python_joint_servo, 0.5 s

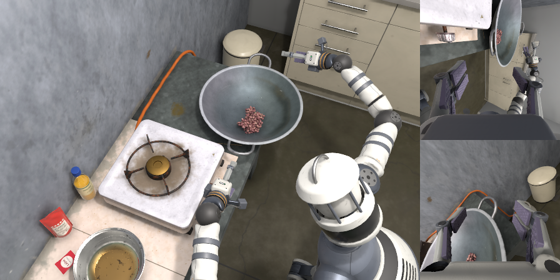R joints -48 73 -91 76 98 40 21, 403 -738 181, 86 -31 -41, -51 -65 -56, 86. L joints 130 28 86 100 129 37 -119, 429 -107 192, 2 -85 -53, 3 -53 85, 85. Torso joints 359. Camera 260 477 1304, 21 -52 -83, -92 -39 0
right.servo_j([-0.834, 1.282, -1.590, 1.333, 1.708, 0.690, 0.361])
right.gripper.move(0.086)
left.servo_j([2.269, 0.495, 1.506, 1.737, 2.246, 0.646, -2.081])
left.gripper.move(0.085)
torso.move(0.359)

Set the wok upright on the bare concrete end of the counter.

right.servo_j([-0.834, 1.280, -1.583, 1.337, 1.702, 0.697, 0.367])
right.gripper.move(0.120)
left.servo_j([2.270, 0.500, 1.508, 1.741, 2.246, 0.648, -2.080])
left.gripper.move(0.120)
